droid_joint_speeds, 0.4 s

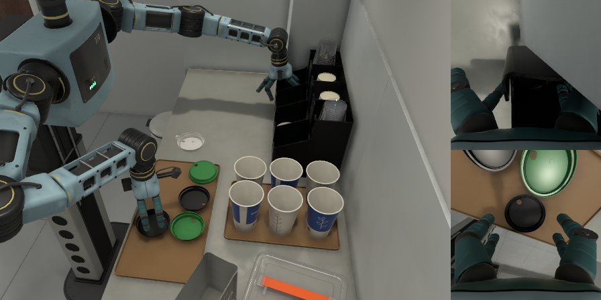R joints 62 78 -83 140 -110 81 -53, 309 -247 79, 0 0 -100, 43 -90 0, 96, tips 19 -56 131, 19 56 131, -19 56 131, -19 -56 131. L joints 73 35 -76 41 -104 72 5, 644 374 61, 17 1 -98, 98 -2 17, 112, tips 19 56 131, 19 -92 115, -19 -40 131, -19 63 131. Torso joints 805. Base. Camera 591 -845 855, -10 74 -67, 99 13 0

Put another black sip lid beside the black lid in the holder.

[-0.20, -0.12, -0.14, -0.19, -0.29, -0.20, 0.02, 0.14, 0.000, 0.000, 0.000, 0.000, 0.000, 0.000, 0.000, 0.000, 0.000, 0.000, 0.000, 0.000, -0.08, -0.08, -0.03, -0.11, -0.01, -0.06, -0.02, 0.00, 0.000, 0.000, 0.000, 0.000, 0.000, 0.000, 0.000, 0.000, 0.000, 0.000, 0.000, 0.000, 0.000, 0.000, 0.000, 0.000]
